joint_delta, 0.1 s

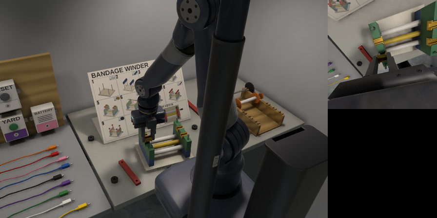R joints -23 24 121 0 35 29, 330 114 125, 1 0 -100, -11 -99 0, 27. Torso joints 582. Base. Camera -409 462 851, 71 -39 -59, -46 -89 4

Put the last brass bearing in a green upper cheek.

R502520504500476497474 B500500500
